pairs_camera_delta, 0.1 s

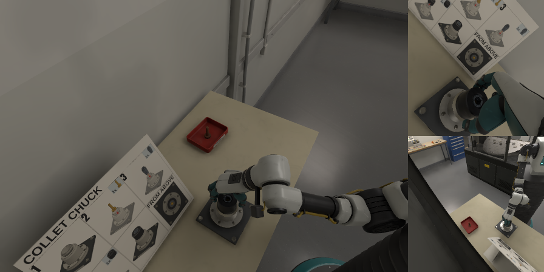R 74 200 766, 4 64 77, -95 -21 23, 66, tips 15 6 124, 24 87 125, 6 87 125, -10 40 65, -21 38 57. Base. Camera 815, -3 -65 -76

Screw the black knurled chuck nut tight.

position x=+0 y=+0 z=+0 rotation rx=-1.5 ry=-18.4 rz=-21.8 thumb thumb_x=+0 thumb_y=+0 thumb_z=+0 index index_x=+0 index_y=+0 index_z=+0 middle middle_x=+0 middle_y=+0 middle_z=+0 ring ring_x=+0 ring_y=+0 ring_z=+1 little little_x=+0 little_y=+0 little_z=+2 | base forward=+0 left=+0 turn_left=+0.0
